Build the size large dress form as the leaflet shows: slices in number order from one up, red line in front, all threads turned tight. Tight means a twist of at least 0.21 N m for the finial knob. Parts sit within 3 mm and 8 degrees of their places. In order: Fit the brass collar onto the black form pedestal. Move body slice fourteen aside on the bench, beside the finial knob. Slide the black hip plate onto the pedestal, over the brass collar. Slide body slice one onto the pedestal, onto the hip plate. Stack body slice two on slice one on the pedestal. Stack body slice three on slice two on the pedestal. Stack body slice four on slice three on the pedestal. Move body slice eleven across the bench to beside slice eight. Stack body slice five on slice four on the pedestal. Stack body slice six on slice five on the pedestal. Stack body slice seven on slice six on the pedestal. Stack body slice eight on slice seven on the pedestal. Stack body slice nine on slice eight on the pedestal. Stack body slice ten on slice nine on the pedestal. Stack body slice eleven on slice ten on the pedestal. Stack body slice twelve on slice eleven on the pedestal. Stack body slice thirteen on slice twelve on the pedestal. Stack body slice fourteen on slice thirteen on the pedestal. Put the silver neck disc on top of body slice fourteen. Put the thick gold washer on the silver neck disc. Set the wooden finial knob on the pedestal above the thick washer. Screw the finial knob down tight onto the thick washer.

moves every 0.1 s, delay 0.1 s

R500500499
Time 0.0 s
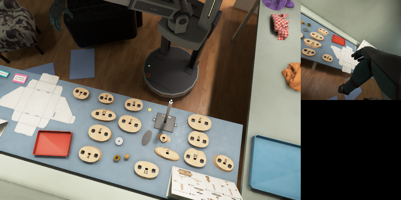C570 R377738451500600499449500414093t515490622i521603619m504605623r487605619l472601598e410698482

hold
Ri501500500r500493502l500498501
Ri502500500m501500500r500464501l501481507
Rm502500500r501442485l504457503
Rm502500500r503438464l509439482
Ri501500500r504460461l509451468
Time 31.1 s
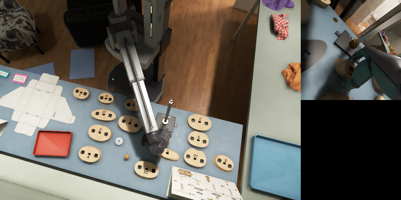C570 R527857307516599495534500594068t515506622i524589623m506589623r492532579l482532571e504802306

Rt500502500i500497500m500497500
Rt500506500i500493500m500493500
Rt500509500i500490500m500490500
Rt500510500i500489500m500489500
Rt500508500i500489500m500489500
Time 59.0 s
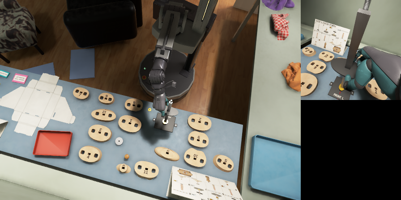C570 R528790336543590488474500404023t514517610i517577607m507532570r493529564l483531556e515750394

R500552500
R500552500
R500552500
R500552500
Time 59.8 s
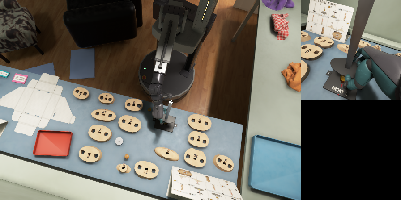C570 R527835336543590488474499403023t515517610i519577608m507532570r493529564l483531556e515786394

R502533500
R502524500
R502516500
R502509500t505527490i502473487
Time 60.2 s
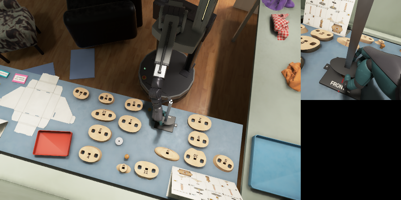C570 R527849336543590488474499403023t515518610i519578608m507532570r493529564l483531556e514798393

hold
R503503499
hold
hold
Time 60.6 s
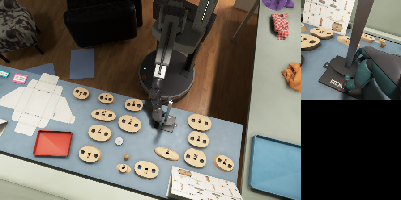C570 R527850336543590488474499403023t516517609i519578608m507532570r493529564l483531556e515799393

Rt505524494i502476492r499500499
Rt506518500i500483502m500501502r499500500
Rt501502510i497502512m500502508r499500503l500500502
Rt498483513i497524509m500503510r500499506l500501505
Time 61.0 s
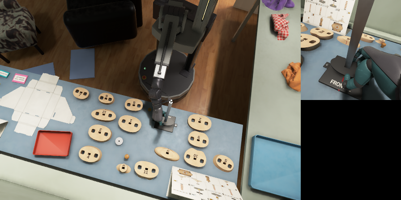C570 R527850336543590488474499403022t517518611i517578611m507532571r492529564l483531556e515799393

Rt497473509i499525505m500502512r499502508l500499509
Rt497476504m500503510r500501507l500501511
Rt499485500l499501509
Rt501494500i500503500r500501503
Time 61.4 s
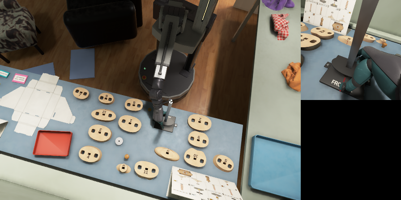C570 R528851336542590488474499403060t514494622i516602618m507536585r492530574l483531565e515800393

Rr500501503l500500504
R497498500l500501502
R496495501l500501502
R494489502500501500500t500503499i500497501
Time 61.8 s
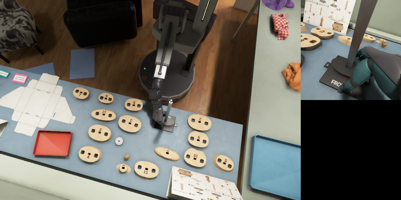C570 R528851336543590488474500403065t515490622i516604618m507537587r492531577l482532570e515800393

R490481502t500507500i500494502
R484480503500506500500t500510500i500491503
R478485504500513499500t500511502i500490503m500499499r500500499l501500499
R475491504499517499500t500499500i500501500m499500500r499500500l501500500
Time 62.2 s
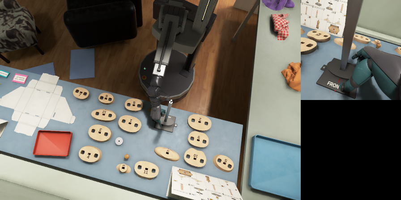C570 R523844337542590486468500405054t516498622i516597621m507537587r492531578l481533570e513794395

R475496503499519500500t500500499i500501500
R476499502499519500500t500504499i500492501
R478500501499520500500t501524499i501473502m501499497r500499497l501499498
R479501501499520500500t500499500i499500500m501500500r501500500l500500501
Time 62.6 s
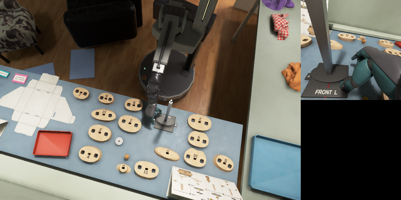C570 R512842338537589474443499418047t516502622i516591622m506537587r491531578l482532570e512792399

R479502500499520500500t499500500i499503500m500500501
R479503500499520500500t499490499i499513498r500501501
R480503500499519500500t499494499i500506499
R481502499499519500500l501500500
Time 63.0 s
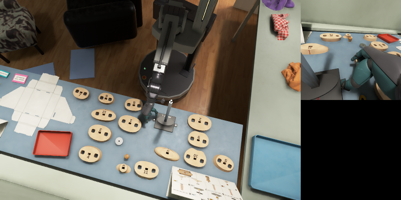C570 R503843338528588463422499437044t515504622i515591622m506536587r492531578l481532571e514793400

R481502499499520500500t500497500
R480503499499520500500
R480503499499520500500
R479503499500520500500
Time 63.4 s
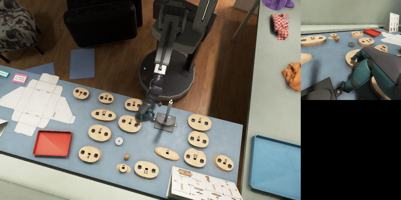C570 R495844337517588455408499462050t515500622i515594621m506536587r491532578l482532570e515794398

R479502499500520500500
R478502498499520500500
R477501498499520500500
R476501499500520500500
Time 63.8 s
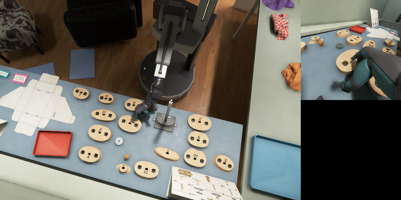C570 R485844337504587451400499490050t515500622i515594621m506536587r491532578l482532570e515796392

R475501499500520500500
R474501499499519500500
R473502499499517500500
R476504499500515500500
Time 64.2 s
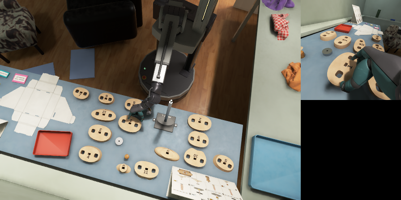C570 R474844336490586451402500519050t515500622i515594621m506536587r491532578l482532570e512796384

R482507498500511500500
R488508498500507500500
hold
R498502499500501500500
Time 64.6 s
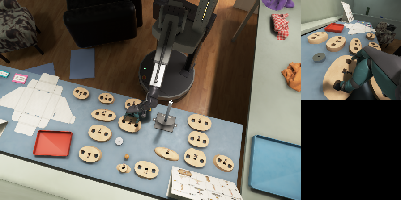C570 R468847336484586452405500532050t515500622i515594621m506536587r491532578l482532570e508799378

hold
hold
hold
R498506499
R497512498
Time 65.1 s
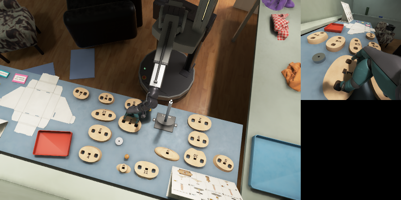C570 R467847336483586452405500533050t515500622i515594621m506536587r491532578l482532570e508799377

R496516496500499500500
R496517495
R496515495500499500500
R497512495t500502500i500498500
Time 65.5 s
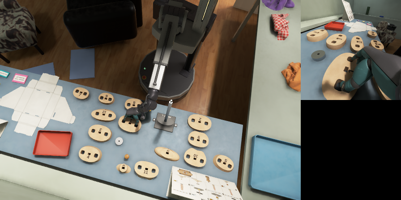C570 R466854334484586452405500532050t515500622i515594621m506536587r491532578l482532570e507805376

R498510495t499505500i500495501
R498508495t499509500i500492501
R498505497t499511500i500493501
Rt499507500i500502499
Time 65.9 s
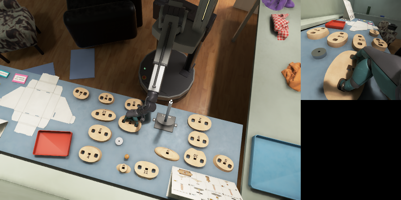C570 R466857332484586452405499532044t516504622i515589622m506536587r491532578l482532570e506808373

Rt500516500i501486501m500499498r500499498l501500499
Rt501533495i503467498m501498496r500499496l501499496
Rt502546488i504454492l502499496
Rt502547488m500498496r500499496l502499496
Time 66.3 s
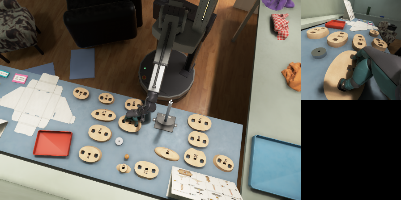C570 R465857332484587453405499532040t517505622i516586623m506535585r491531577l482532569e506808373

Rt503552483i504452489m500498496r500499496l502500496
Rm500498496r500499496l501499496
R499503499t503551483m500499496r500499496l501499496
R499498498t503550484m500499496r500499496l500499496
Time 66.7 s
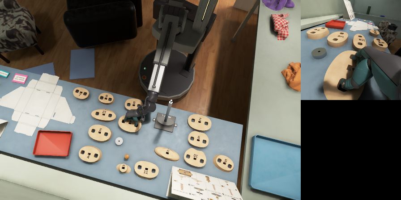C570 R465857332484587452405500531038t517506622i518585623m507533580r491530573l484531563e506808373

R499490499i501451489m500499496r501499496
R499477499t504548485i500453490m500499496r500499496l500500498
R501465501t506545486i499456491m500499496r500499496l501501498
R509458506500499500500t507543487i503457493r500499496
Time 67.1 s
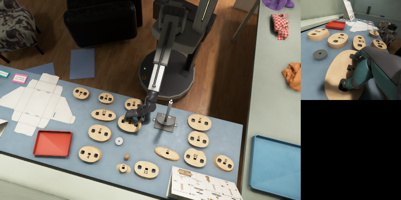C570 R465853332484587452405500531037t514508623i516586623m507532575r492529569l483530559e506804373

R517455511t504542488i506460494m500500497r500500496l500501499
R520453514t502540489i506461495
R521454516t501540489i504462495r500500497
R522453517500499500500t501539490m500501498r500500497
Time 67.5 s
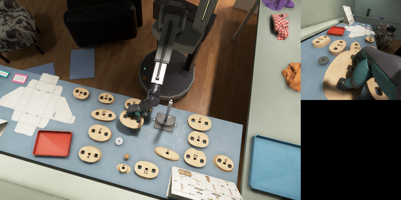C570 R472834336485587452405500530037t518507623i514586622m507531572r492528566l483531557e511788378

R521453517
R522454516500499500500t501540489i504461495
R522454516
R523455516500499500500
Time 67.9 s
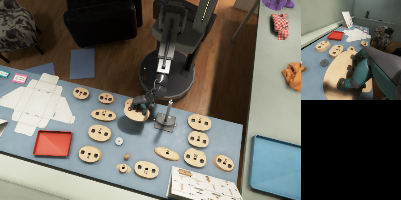C570 R482813343485586452404500529037t517507623i515586623m507532570r492528565l483531557e520771387

R524454516t502545486i504456492
R524455515500499500500t503548484i505451490
R525455515t503549483i506450489
R527457514500499500500i508451490
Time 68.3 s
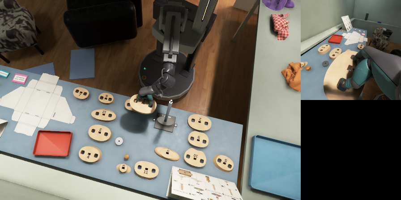C570 R492794350486586452404500528037t517507623i513586622m507532570r492528565l483531557e528755395

R528458514500499499500t502548484i506452490
R530458513500499499500
R532459512500499500500t502546485i507454491
R534460511500499500500
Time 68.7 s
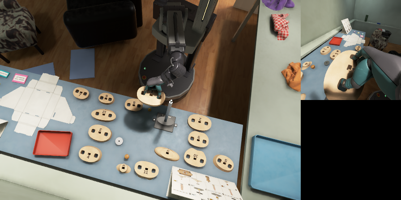C570 R505775356487586452404500527037t515507623i520586623m507532570r492528565l483531557e538740401

R536462509500499500500t509545486i496456491
R539466506t512544487
R541468502500499500500t514543487
R537470494i500458493
